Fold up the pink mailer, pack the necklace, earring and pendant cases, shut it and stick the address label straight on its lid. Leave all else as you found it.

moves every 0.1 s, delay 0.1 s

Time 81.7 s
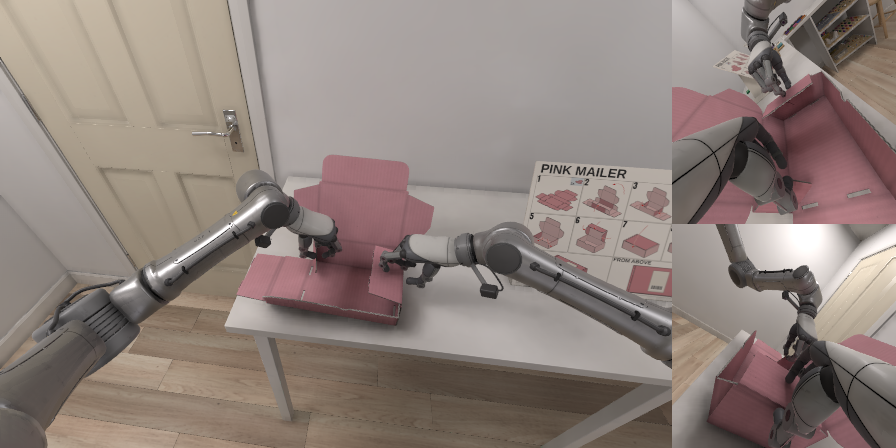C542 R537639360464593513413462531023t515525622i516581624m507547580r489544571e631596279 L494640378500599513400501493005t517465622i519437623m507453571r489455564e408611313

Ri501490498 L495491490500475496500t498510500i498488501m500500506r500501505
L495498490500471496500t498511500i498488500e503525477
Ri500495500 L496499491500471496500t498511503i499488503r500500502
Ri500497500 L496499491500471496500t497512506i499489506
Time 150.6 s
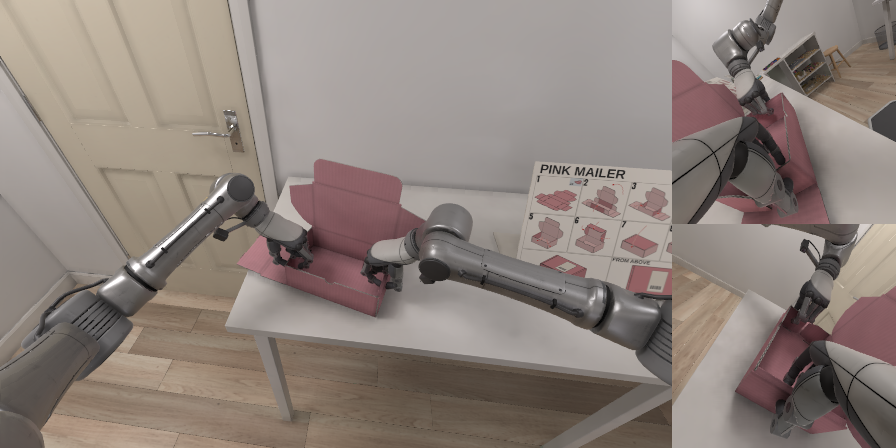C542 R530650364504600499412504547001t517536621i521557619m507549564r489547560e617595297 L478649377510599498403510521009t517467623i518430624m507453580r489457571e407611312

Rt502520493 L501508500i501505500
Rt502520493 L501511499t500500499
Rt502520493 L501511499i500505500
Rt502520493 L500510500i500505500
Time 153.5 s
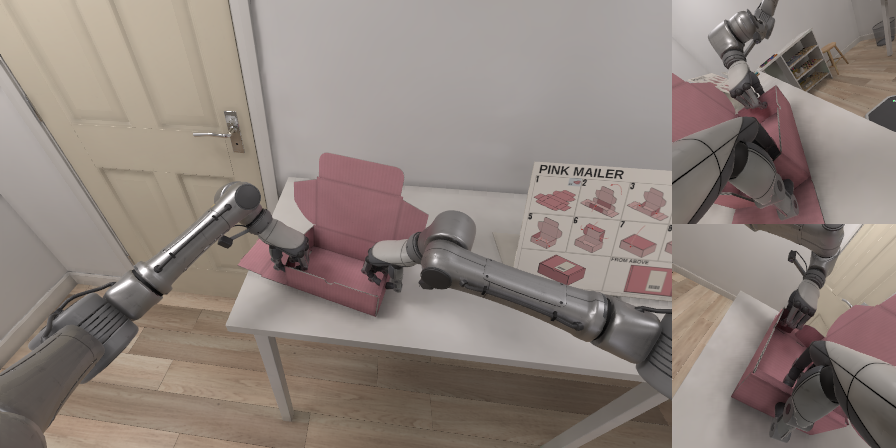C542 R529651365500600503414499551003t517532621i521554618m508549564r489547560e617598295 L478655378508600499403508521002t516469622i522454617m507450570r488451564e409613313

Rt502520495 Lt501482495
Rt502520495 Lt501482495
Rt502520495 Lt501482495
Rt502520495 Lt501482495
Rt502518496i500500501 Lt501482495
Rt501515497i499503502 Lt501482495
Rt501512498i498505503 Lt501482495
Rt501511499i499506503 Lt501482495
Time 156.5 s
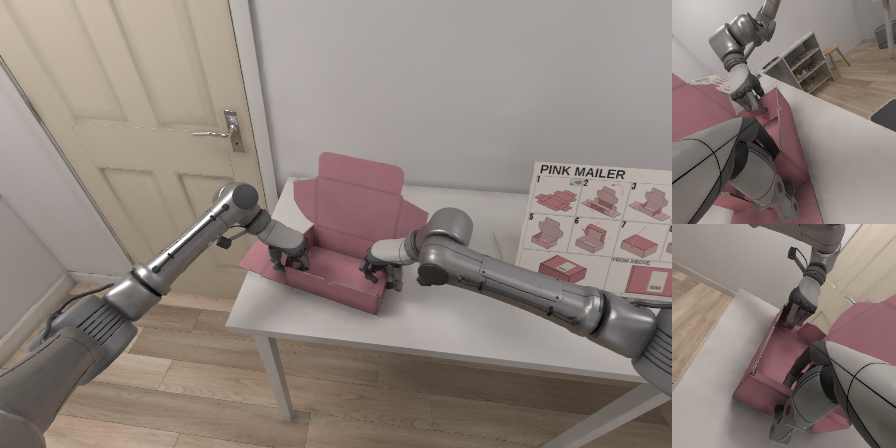C542 R529651366501600501414500551010t516530623i519564622m506548563r489546562e617598296 L478655377510599498403511521007t516472622i520446621m507451568r488453560e408613312

Ri500499500 Lr500501502
Rt501507498
Rt501507498 Lr500501501
Lt501493498
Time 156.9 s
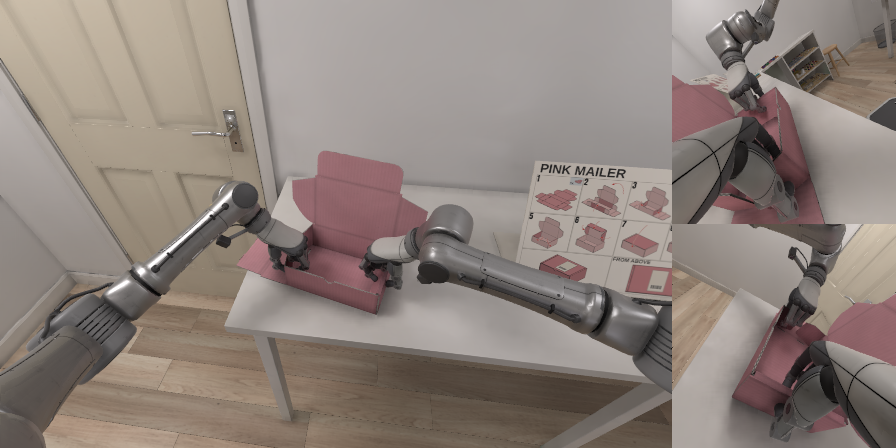C542 R529650365502600501414501551009t516532623i519565623m507549567r489546563e616597295 L477655377510600498403510521007t516471623i520445622m507452570r489453561e408613311

Rt501507498 Lt501493498m500500501
Rt501507498 Lt501493498r500501501
Rt501507498 Lt501493498
Rt501507498 Lt501493498r500501502
Rt501507498 Lt501493498
Rt501507498
Rt501507498
Rt501507498
Rt501507498
Rt501507498 Lm500501501
Rt501507498
Rt501507498
Rt501507498
R500508498t501507498 L501501499
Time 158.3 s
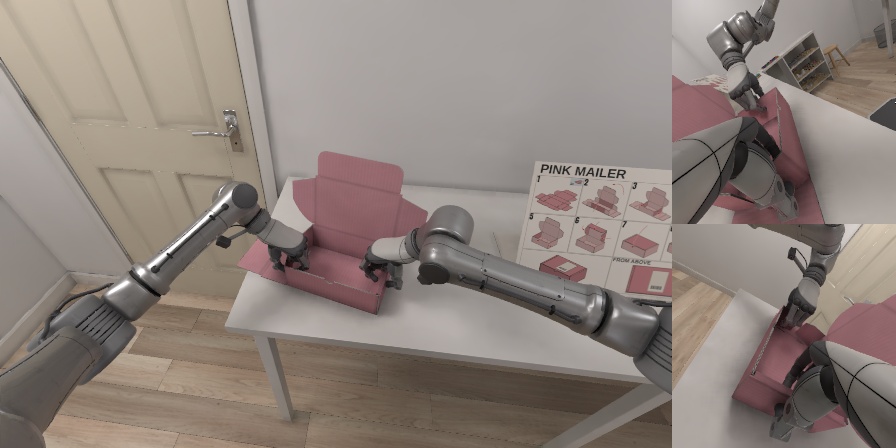C542 R529650365501600501414501551009t516532623i519565623m507549567r489546563e617597295 L477655377510599498403510521007t516471623i520445622m507452571r488454562e408613311

R500518495499500502500t500507498 L501503498
R501525492498501503500t501507498 L502504497
R501525491
Rt501509498 Lt501493499
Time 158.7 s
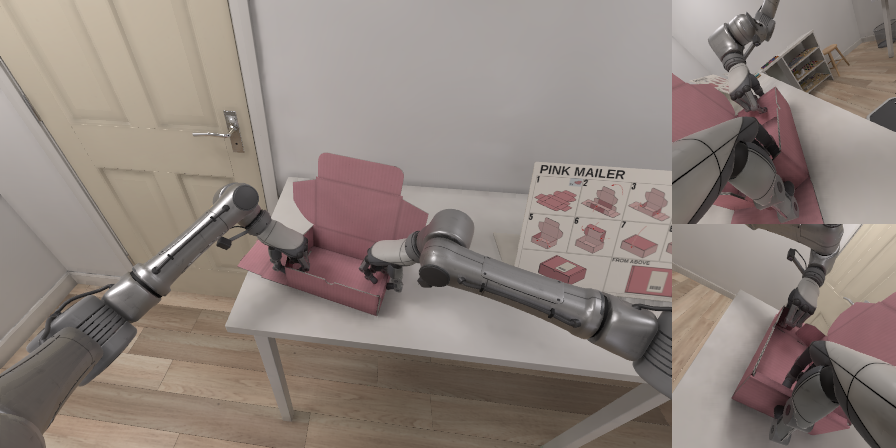C542 R529651365500600502414499551011t516529623i519564622m506548564r489546563e617598295 L478655377510600498403510521007t516472622i520445622m507452571r488454563e408613312

R502523495 Lt501493499
Lt501493499
Lt501493499
Lt501493499
Lt501493499
Lt501493499
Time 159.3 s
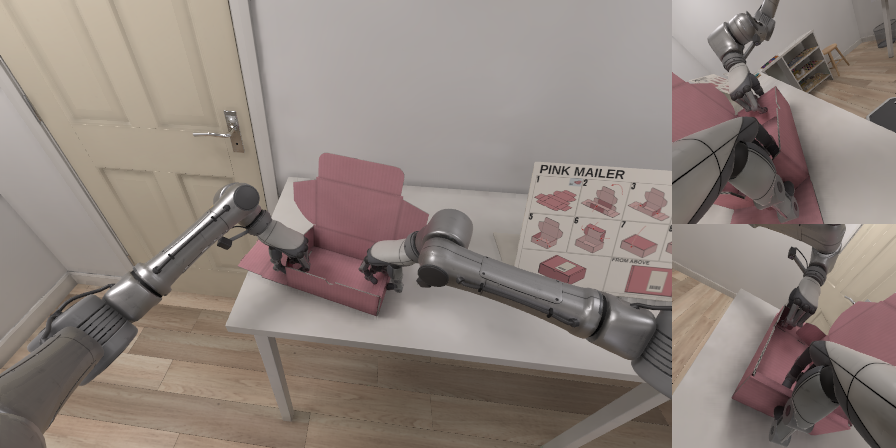C542 R529651365501600501414500551012t516528622i519564622m506548563r489546562e617598295 L478655377509600498403510521007t516472622i520445622m507452571r488454563e408613312

Lt501493499
Lt501493499
Lt501493499
Lt501493499
Lt501493499
Lt501493499
Lt501493499
Lt501493499
Lt501493499
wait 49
Rt502515497i501494498m501499509r500499502 Lt501488497i500505497m500500501r501501501
Rt502523494i502487494 Lt502480494i502512493
R503521495t503529490i503482490m500500507r499500500 Lt503474491i504516489m500500499r500501500
R503516495499500503500t503529490i503486492m500500506r500501499 L502502500500499498500t503474491i503512492m500500498r500501499
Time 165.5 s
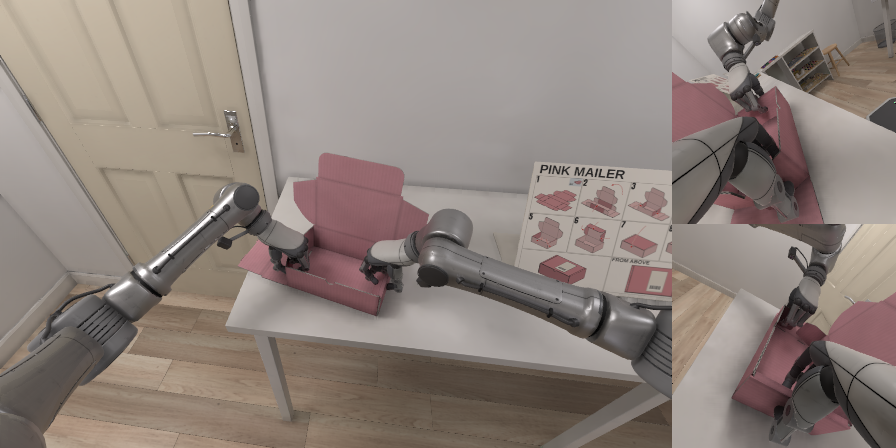C542 R529651365501600501414500551009t516529623i519560621m507548563r489545562e617598295 L478655377509600498403510521004t516471622i521450619m507452572r489453563e408613312

R503509495500500504500t503529490m500500505 Lt503471490i502510495m500500497r500500498
R504505496501501506500t503528490i500490494m500500504r500501498 L502502500t503471490
R503501496502501507500t503528489 Lt503471490
R503499496504501510500t503528489i502489493 Lt503471490i502509494m500501498
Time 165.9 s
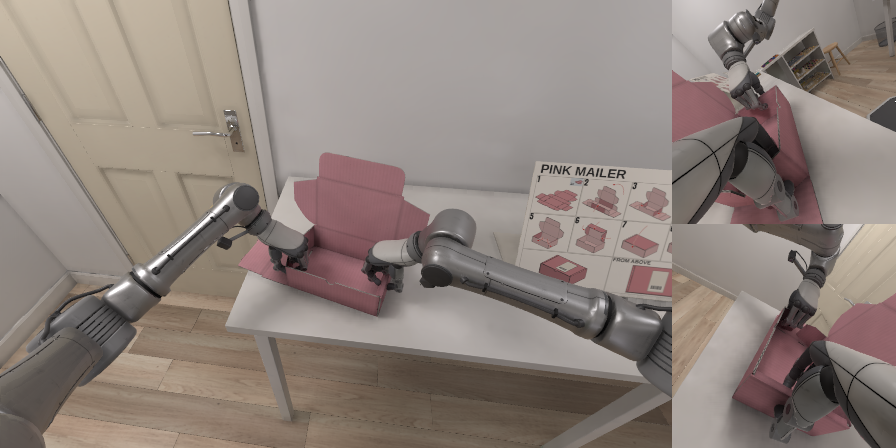C542 R530650364498600502414498550007t516531623i520557620m507550565r489547561e618598293 L478655377509600498403509521002t516470622i522454618m507451570r489452563e408613311

R503498497506501512500t503527488 Lt503471489i502510493
R502499498504501509500t503527488 Lt503471489
R500501499501501504500t503525489 Lt503471489
R498503500497500497500t503525489 L500503499499500497500t503471489
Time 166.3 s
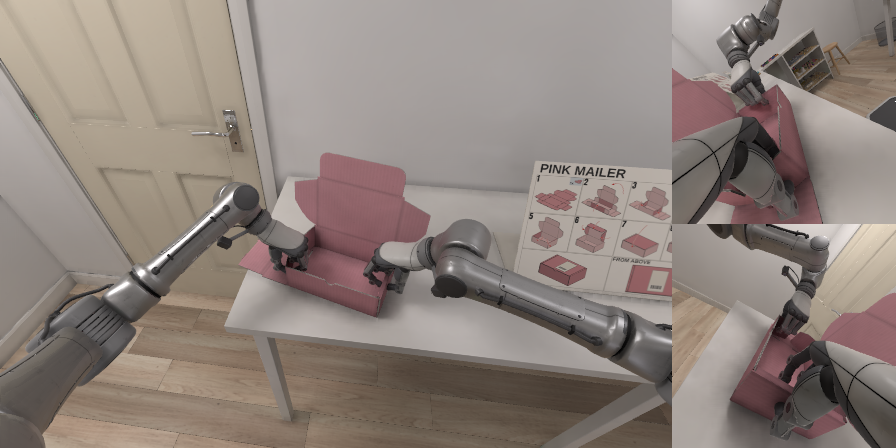C542 R530649363487599508415485550004t517533623i525556620m507550567r489547560e621601287 L477655377508600498403509521001t516470623i522454618m507451569r489452562e407613311

R497506500494500492500t503525489 Lt503471489
R497508501493500491500t503525489 Lt503471489
R497509500494500491500t504525489 Lt503471489
R498509500496500494500t504525489i497491494 Lt503471489
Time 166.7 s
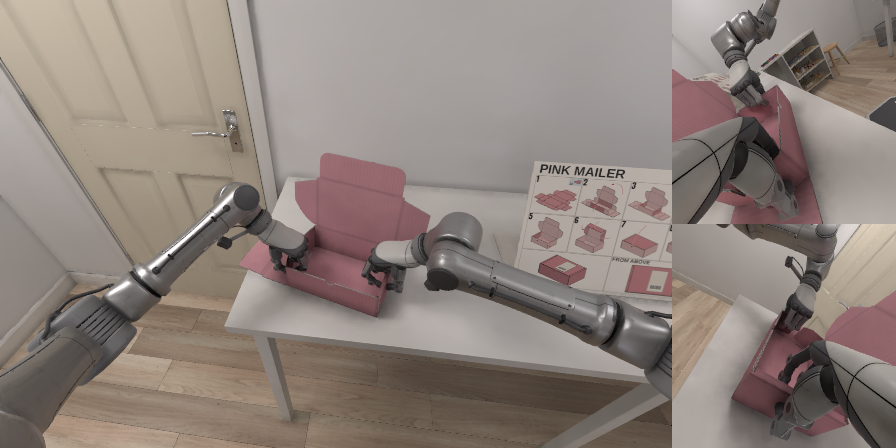C542 R530650364497600502414496551003t517533623i525556619m507549564r489547560e618598293 L478655377509600498403509521001t516470623i522454618m507451569r489452562e408613311

Rt504525489i497491495 Lt503471489
Rt503525489i497492496 Lt503471489
Rt503525490 Lt503471489
Rt503525490i500491495 Lt503471489
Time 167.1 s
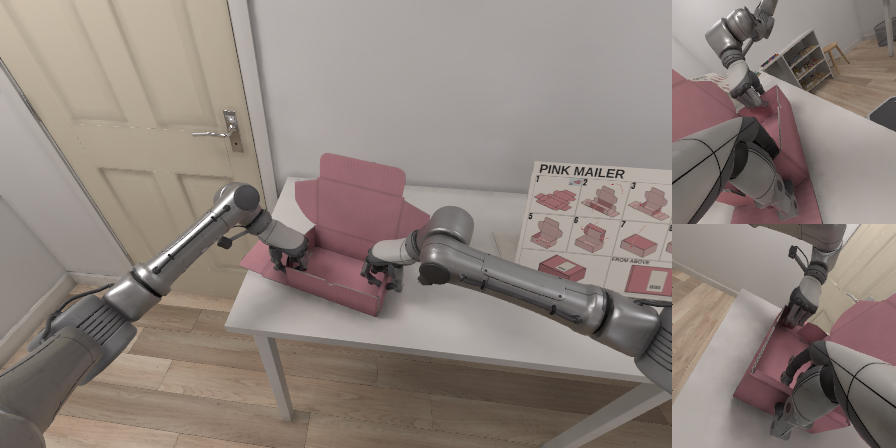C542 R530650364502600499414502551003t517533623i523556619m507549564r489547560e617597295 L478655377509600498403509521001t516470623i522454618m507451569r489452562e408613311

Rt503525490i499491495 Lt503471489
R498507499t503525490 Lt503471489
R501504498501500505500t503525489i495493495 Lt503471489
R503501497504501509500t503525489i496492495 Lt503471489
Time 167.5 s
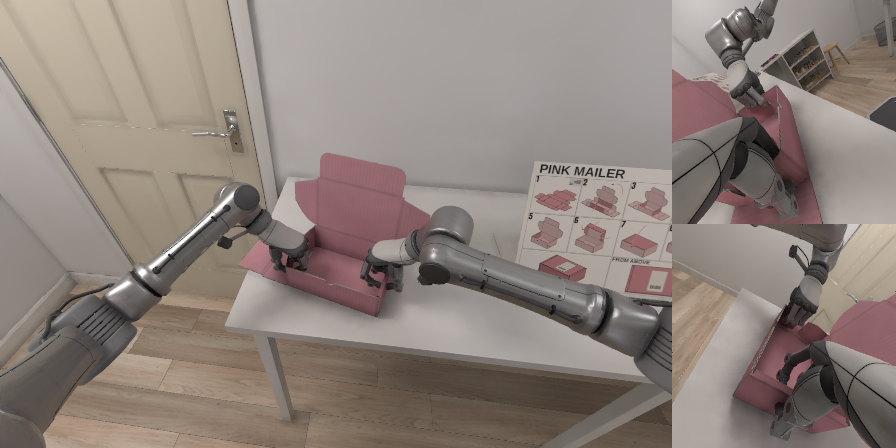C542 R530650364502600499414503551003t517533623i526556619m507549564r489547560e617597296 L478655377509600498403509521001t516470623i522454618m507451569r489452562e408613311

R504499497506501512500t503525490 Lt503471489
R504498497508500514500t502525489i500491494 Lt503472489
R505497497509500517500t502524489 Lt503472489
R505496497509501518500t502523489i501490493 Lt503472490
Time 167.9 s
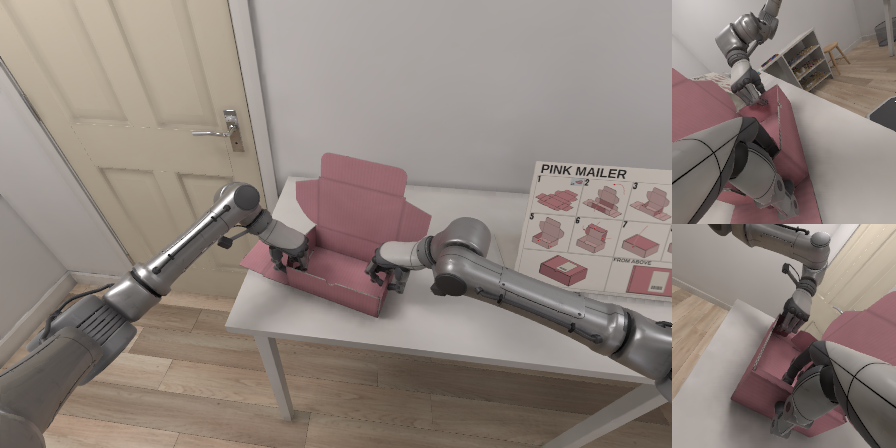C542 R531649363487599508415485551003t517534623i521556620m507551567r489547560e622601287 L478655377509600498403509521001t516470623i522454618m507451569r489452562e408613311

R503497498507501512500t502526489i503485491 Lt503472490
Rt502525489i504483489 Lt503472490r500501499
Rt501525489i504482488 Lt503472490
Rt501525489i504481487 Lt503472489
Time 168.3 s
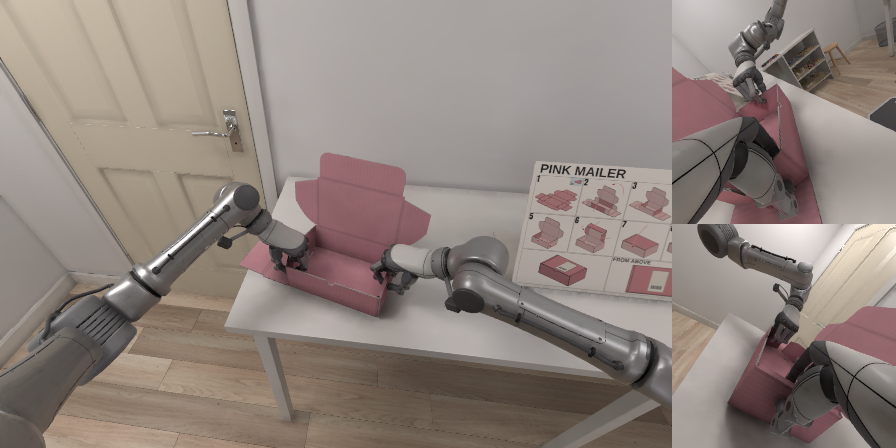C542 R531648363472595517419468549002t517536623i520559622m507550568r489547560e625605279 L478655377509600498403509520001t516470623i522454618m507451569r489452562e408613311

Rt500525489 Lt503472489
Rt500525489 Lt503472489
Rt500524490 Lt503472489
Rt499524490 Lt503472489
R500500500499500501500t499524490 Lt503472489
R498504500495500494500t499524489i504481486 Lt503472489
R496507501492501487500t498524489 Lt503472489
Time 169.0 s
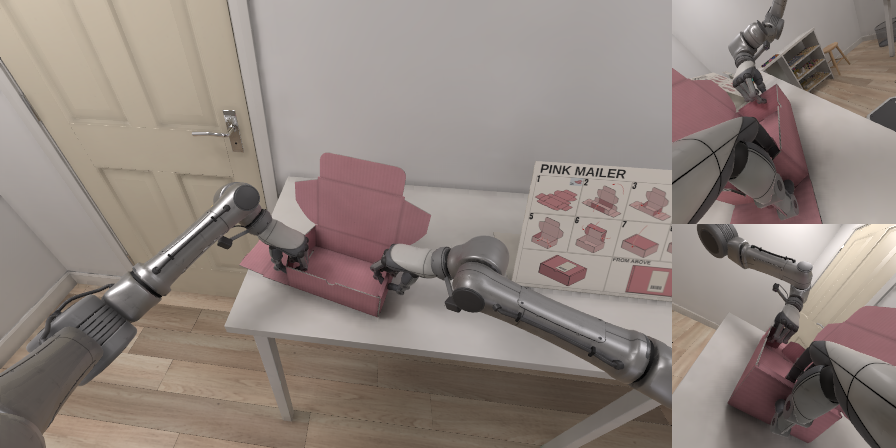C542 R531648363473595516419468549002t517536623i520558622m507549568r489547560e625605280 L478655377509600498403509520001t516470623i522454618m507451569r489452562e408613311

R495508501490501485500t498524490 Lt503472489
R495510501490500485500t497524490 Lt503472489
R495511500491499487500t497524490i503483489 Lt503472489
R496511500493500490500t503526489i503486493 L500503499t502478493i501508495m500500499
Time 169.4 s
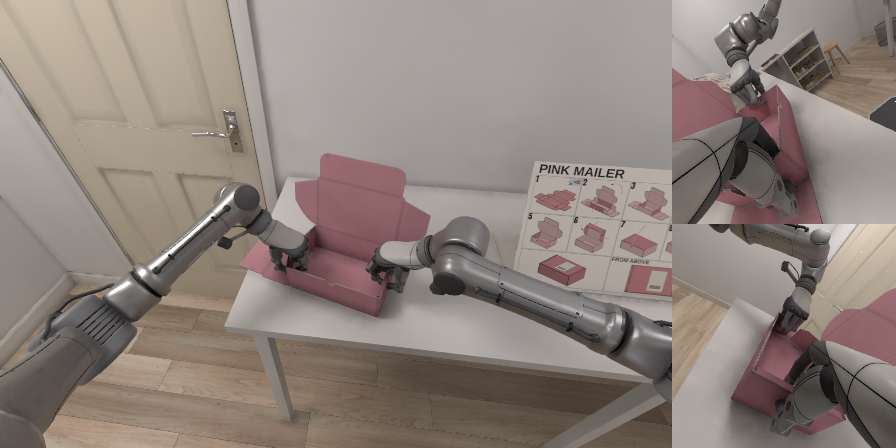C542 R531650364494600504415493552000t517536623i520557620m507549565r489547560e620600291 L478655377509600498403509521001t516470623i522454618m507451569r489452561e408613311

R497511499496500494500t503526489 L499501500t501492498i501503498r500501500
R498510499498500498500t503526489i502487494 L499499501t500501500i500500501m500501500r500500501
Rt503526489 L499499501m500501500r500499500
Rt503526489 Lt500501500i500499500r500499500
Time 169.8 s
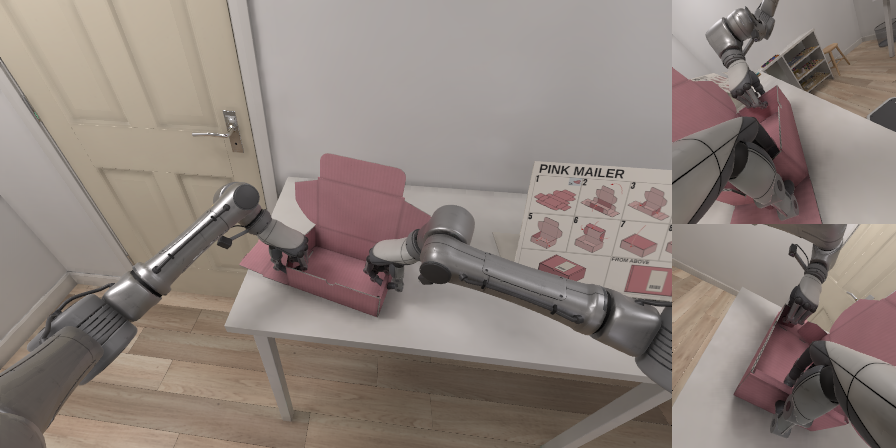C542 R531650364503600498415504552001t517536622i520556619m507549565r489547560e617597296 L478655377509600498403509521002t516470623i521453619m507451569r489452562e408613312

Rt503526490 Lt500501500
Rt503526490i502487492 L499499500m500499500
Rt503526490 L498494504500501501500t499504500i499496501
Rt503526489 L497489509501502503500t500501499i499495502m500500502r500502502
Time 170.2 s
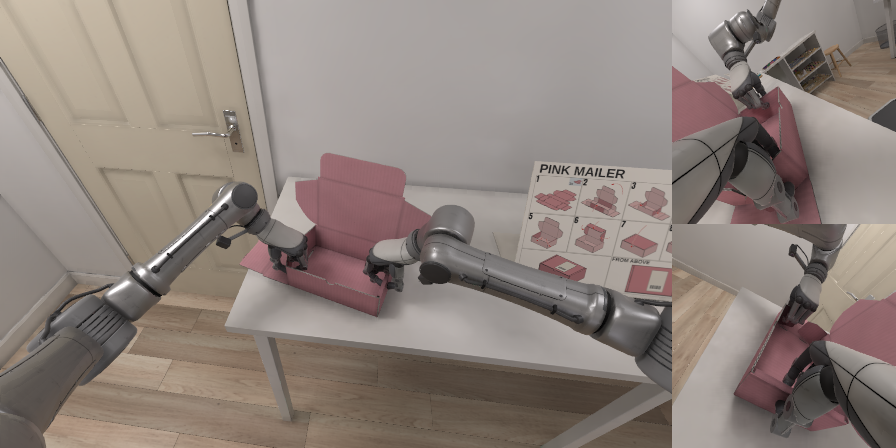C542 R531650364504600499415504552001t517536622i521556620m507549565r489547560e617597295 L477655377511599497403511521005t516472623i521452619m507451569r488451562e408613311

Rt503526489 L500490514501503505500t500503499i499492502m500501503r500502503
Rt503526489 L505494517501504505500t500499499i499493502m500502504r500503505
Rt503526490 L508497518t500502500i498487502m500503505r501503506
Rt503526490 L507499517t500502500i498487502m500502505r501502505
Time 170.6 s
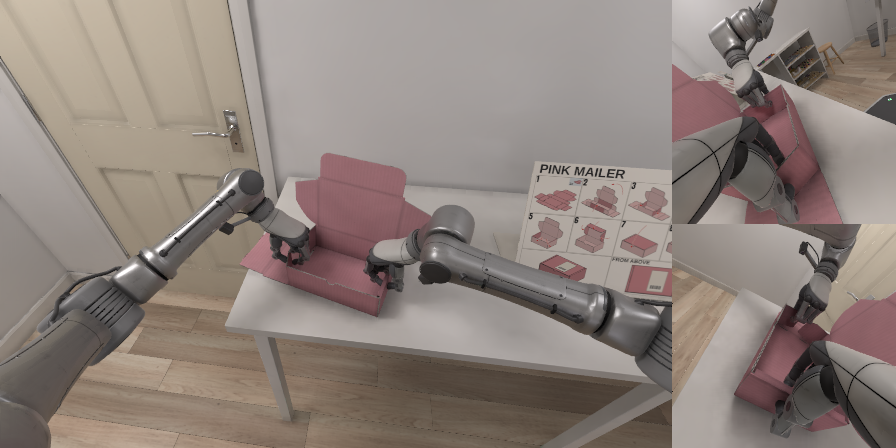C542 R531650364503600498415504552001t517535622i520556620m507549565r489547560e617597295 L478651383505600498403505525010t516475622i520444621m507452572r489454565e411608318

Rt503526490 L504500511m500500502r500501504
Rt503526490 Lt500501500i499495501m500500502
Rt503526490 Lt500498500m500500502
Rt503526490 Lm500500504
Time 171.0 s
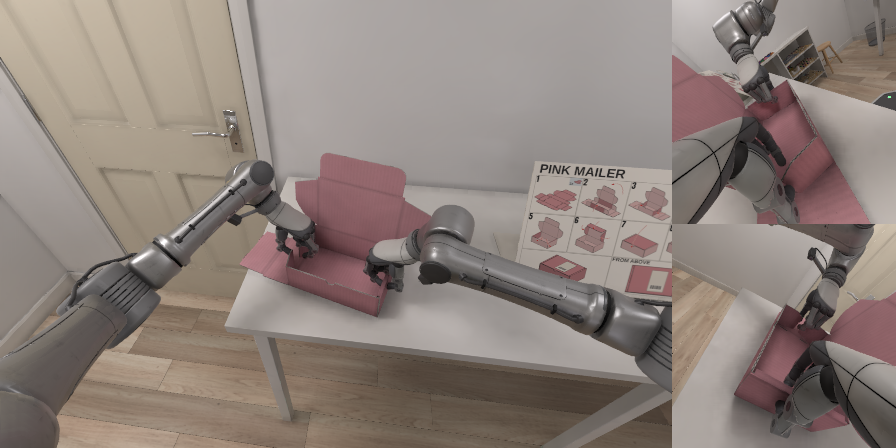C542 R530650364503600498414504552001t517535622i520556620m507549565r489547560e617597295 L480651388504600498403504526018t515476622i518432623m507453576r489456570e416605321

Rt503526490 Lt501497500i500499500
Rt503526490 Lt501497500
Rt503526490 Lt501497500
Rt503526490 Lt501497500
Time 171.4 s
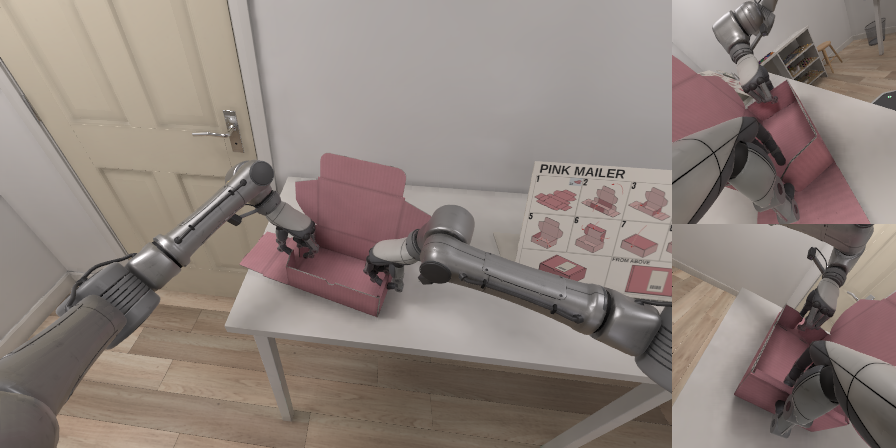C542 R531650364503600498414504552001t517535622i520556620m507549565r489547560e617597295 L480651388504600499403504526016t516474622i518430624m507453580r489456571e416605321

Rt503526490 Lt501497500
Rt503526490 Lt501497500
Rt503526490
Rt503526490 Lt500498500
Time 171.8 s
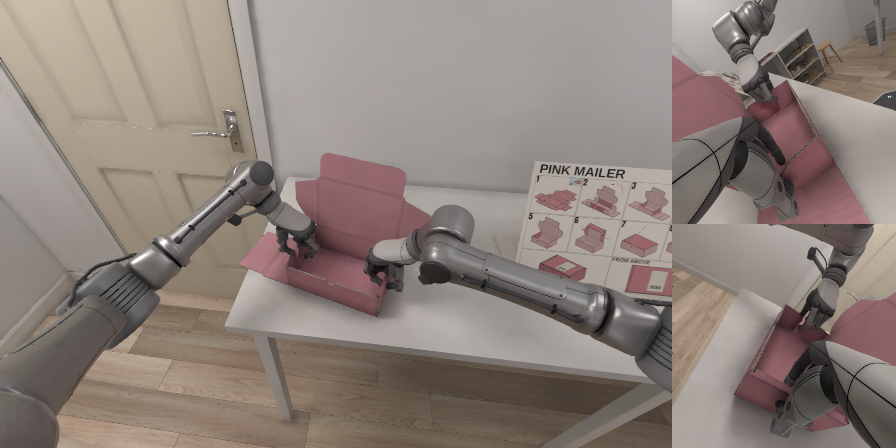C542 R530650364503600498414504552001t517535622i520556620m507549565r489547560e617597295 L480651388504600499403504525012t516470622i518430624m507453580r489456571e416605321

Rt503526490
Rt503526490
Rt503526490 L499500500t500499500i500501500
Rt503526490 L497503501
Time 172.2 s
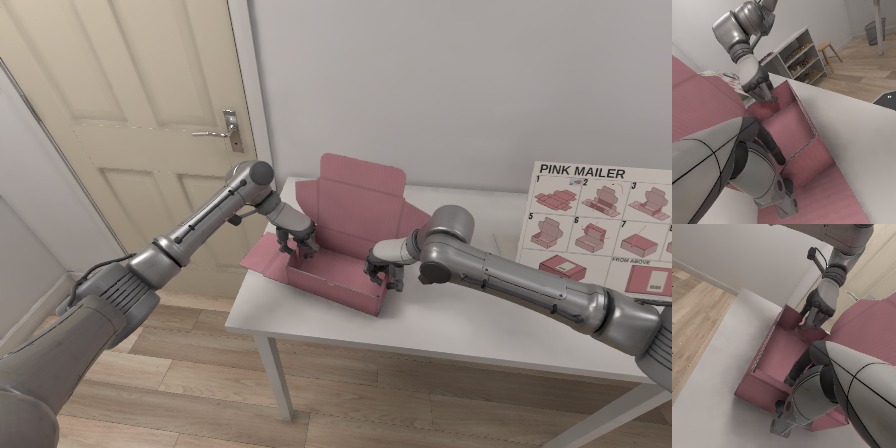C542 R530650364503600498414504552001t517535622i520556620m507549565r489547560e617597295 L480651388504600499403504526010t517468622i518430624m507453580r489456571e416605321

Rt503526490 L494507503t501494498i501506498m500500499r500500499
Rt503526489 L495509503500501500500t500498500i500502500m499500500r500501501
Rt503526489 L498511501t500497499i500503499r500501502
Rt503526490 L500509499500500500500t500493498i501507497m500500498r500500499
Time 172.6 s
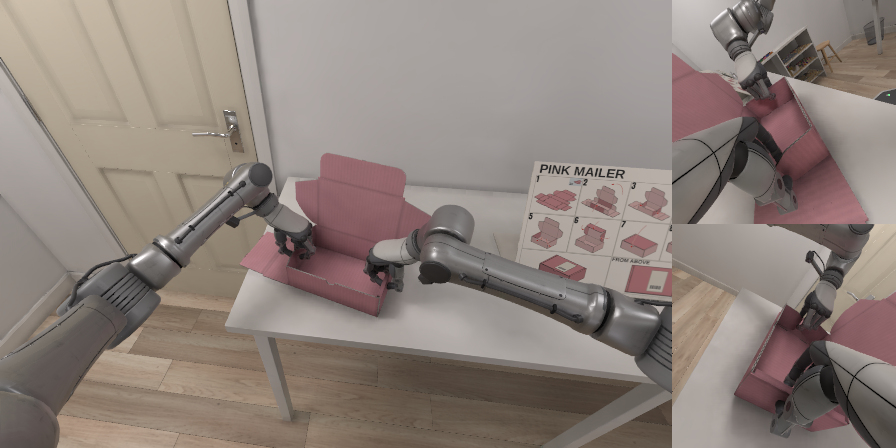C542 R531650364503600498414504552001t517535622i520556620m507549565r489547560e617597295 L478654389504600499404504526005t517465622i518434623m506453579r489457571e417606321

Rt503526490 L499507498t501488496i502512495m500500496r500500497
Rt503526490 L498506498t501491498i502509497
Rt503526490 L498506497t499505503i499495504m500500503r500500502
Rt503526490 L498506497t499500502i499499502m500500503r500500502
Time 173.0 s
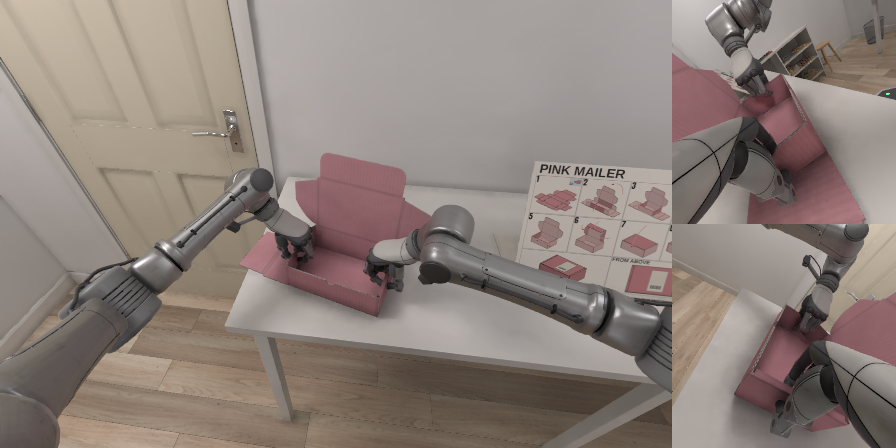C542 R531650364503600498414504552001t517535622i520556620m507549565r489547560e617597295 L478656388504600499404504526000t519457619i520441620m507453576r489457568e416607320

Rt503526490 L498505497t500491497i501508496m500499500r500499499
Rt503526490 Lt502479491i504520489m500500497r500500497
Rt503526490 Lt502481492i504518490m500500497
Rt503526489 Lt501482492m500500497r500500497
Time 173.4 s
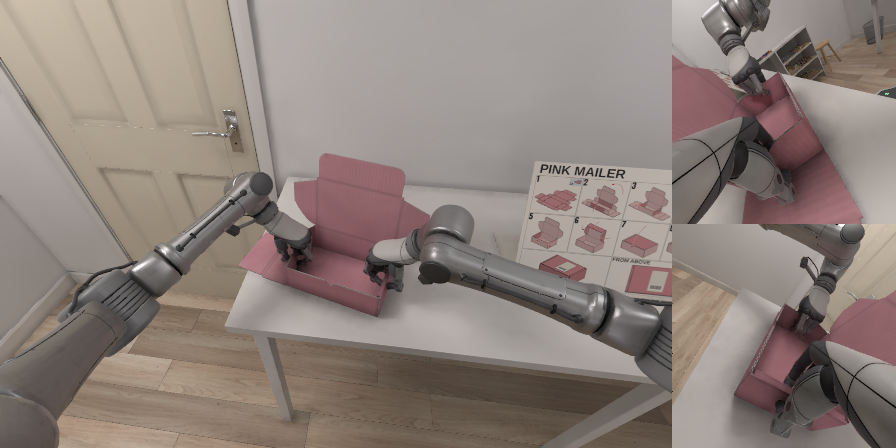C542 R530650364503600498414504552001t517535622i520556620m507549565r489547560e617597295 L478658387504600499404504526000t519456620i520442621m507453576r489456568e416608319

Rt503526489 Lt502481491i504518490m500500497r500500497
Rt503526490 Lt502481491m500500497
Rt503526490 Lt502481491m500500497r500499497
Rt503526490 Lt502481491m500500497r500499497
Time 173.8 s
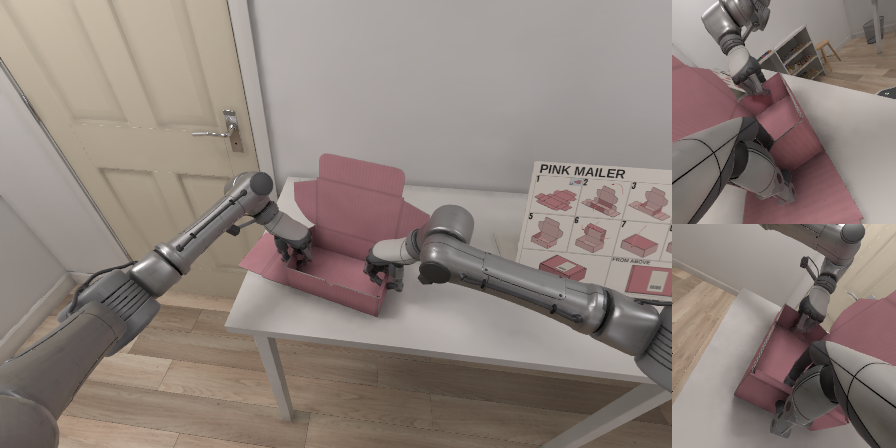C542 R530650364503600498414504552001t517535622i520556620m507549565r489547560e617597295 L478658387504600499403504526000t519456621i520442622m507453573r489456565e416608319

Rt503526490 Lt502481491m500500497
Rt503526490 Lt502481491m500500497r500499498
Rt503526490 Lt502481491r500499498
Rt503526489 Lt501484492i503515491
Rt503526489 L499500500t500493497i501507497m500499500r500501500
Rt503526490 L499499500t500501500i500501500m500500501r500501501
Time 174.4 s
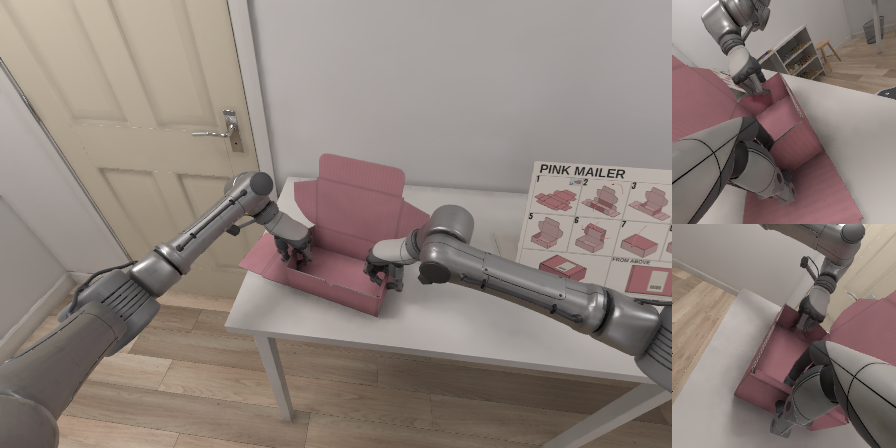C542 R530650364503600498414504552001t517535622i520556620m507549565r489547560e617597295 L478658387504600499403504526000t519456621i520442622m507453569r489454561e416608319

Rt503526490 Li500499500
Rt503526490 L499499500t500501500r500500501
Rt503526490 L499494500t500501500i500499500
Rt503526490 L499487501500499500500t500502500i500498500
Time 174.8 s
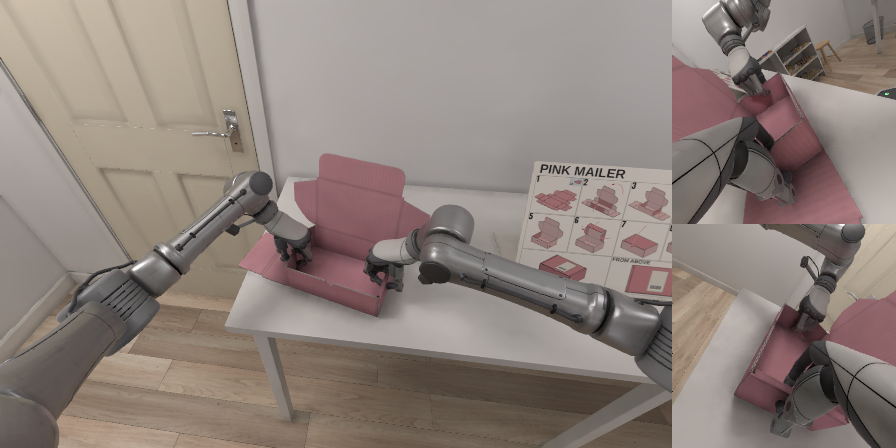C542 R530650364503600498414504552001t517535622i520556620m507549565r489547560e617597295 L477658387504600499404504526000t518458621i520440622m507453570r489455562e416608319

Rt503526490 L499482503t499507500i499493500m500500502r500500502
Rt503526489 L499480505t498510501i498489501m500500506r500501505
Rt503526489 L499485507t498513501i498488501m500500507r500501506
Rt503526490 L499492507t498512501i498489501m500500506r500501506
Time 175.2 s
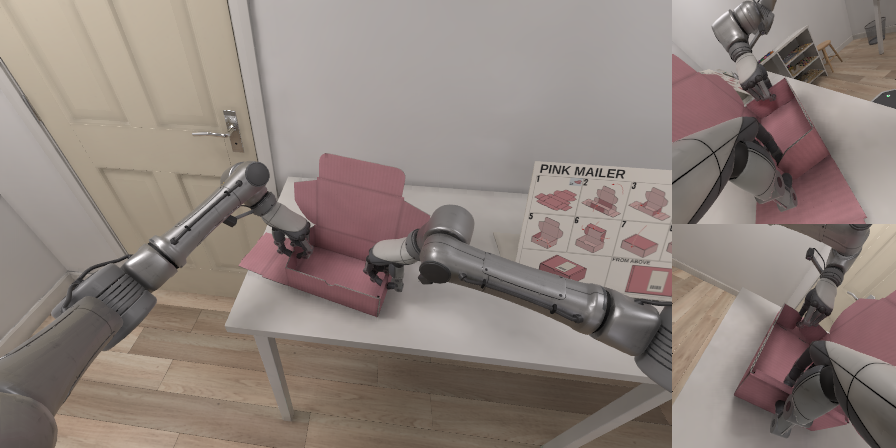C542 R531650364503600498414504552001t517535622i520556620m507549565r489547560e617597295 L477651388504600499403504525004t517464621i519434622m507453573r489456564e415605321

Rt503526490 Lm500500504r500500504
Rt503526490 L500499501
Rt503526490 Lr500500502
Rt503526490 Lm500500501
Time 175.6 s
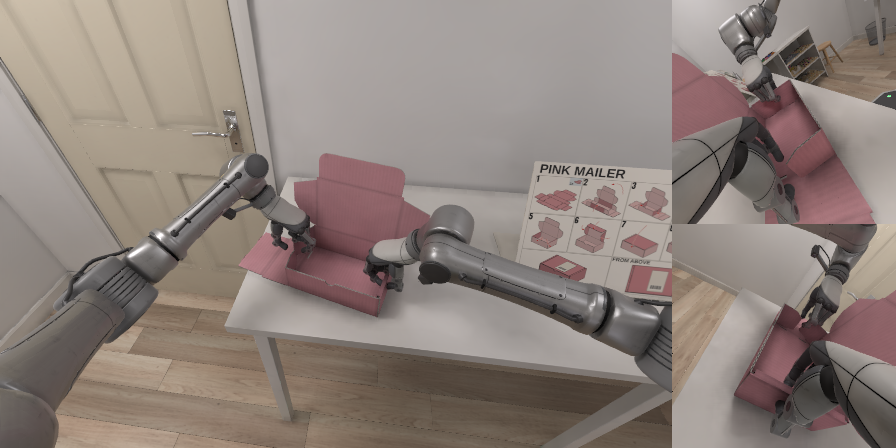C542 R530650364503600498414504552001t517535622i520556620m507549565r489547560e617597295 L477648390504600499403504525021t515476622i517423624m507453579r489456570e415603322

Rt503526490
Rt503526489
Rt503526489
Rt503526490
Rt503526490
Rt503526490
Rt503526490
Rt503526490
Rt503526490
Rt503526489
Rt503526489
Rt503526490
Rt503526490 L501500502501499500500
Rt503526490 L503501508503497500500
Rt503526490 L506501512504496501500t500497500i500503500
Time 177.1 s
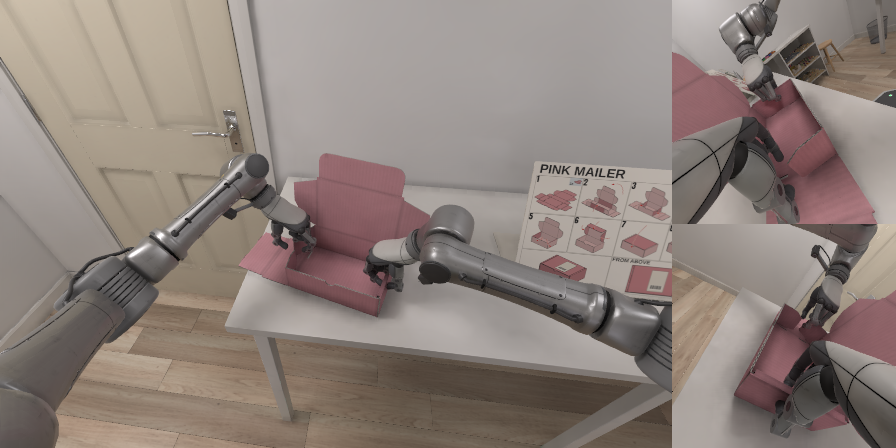C542 R530650364503600498414504552001t517535622i520556620m507549565r489547560e617597295 L477649391504600500403504524022t515476622i517423624m507453580r489457572e416603322

Rt503526490 L507502511505496500500t500496499i500503499r500500499
Rt503526490 L509503507505495499500t500499500i500501500r501500500
Rt503526489 L509503501503495500500t500497500i500502500
Rt503526490 L509504497502496500500t500500501i500504501
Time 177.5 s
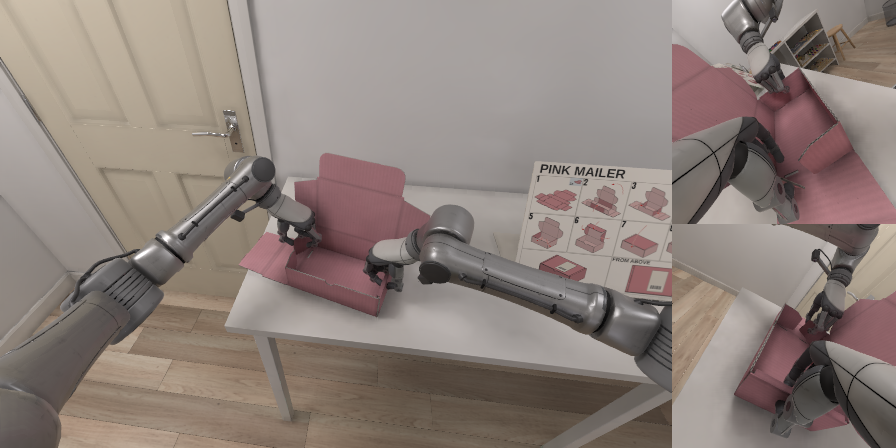C542 R530650364503600498414504552001t517536622i520556620m507549565r489547560e617597295 L481649395504600507402503517018t516474622i517425623m507453580r489457571e417604322

Rt503526490 L508504496t500500499
Rt503526490 L506503497t500501500i501505500
Rt503526490 L504502498i501506500
Rt503526490 L502502499i501506500r499500500
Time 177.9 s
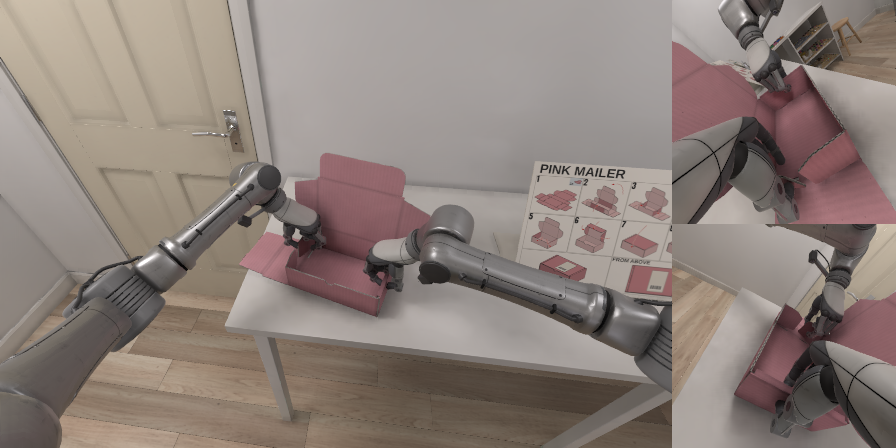C542 R530650364503600498414504552001t517536622i520556620m507549565r489547560e617597295 L484651394504600508401502515016t516474622i518431624m507453580r490457571e418607321

Rt503526490 Li500505500
Rt503526490 Li500506500
Rt503526490 Li500506500r500500501
Rt503526490 Li501506500
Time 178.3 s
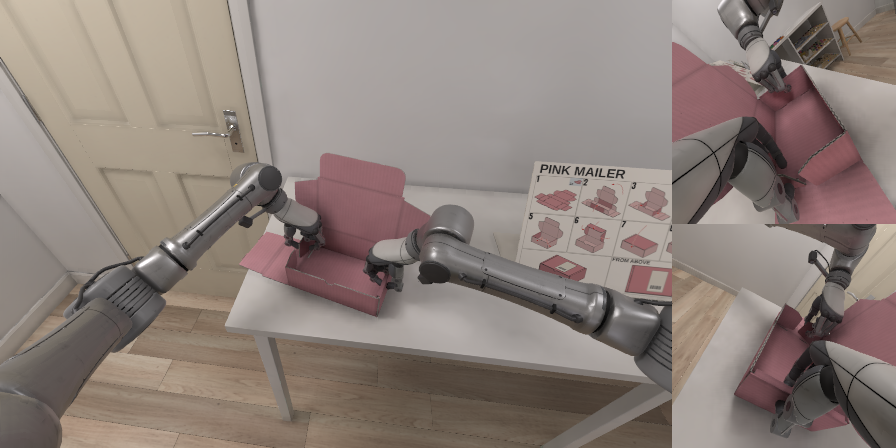C542 R530650364503600498414504552001t517536622i520556620m507549565r489547560e617597296 L484651394504600508401502515013t516474623i519437624m507453580r489457570e418607321

Rt503526490 Li501506500
Rt503526490 Lt500497500i500502499
Rt503526490 Lt501488497i502510494m500500498r500500499
Rt503526490 L500503499t502479494i503516489m500500496r500500497
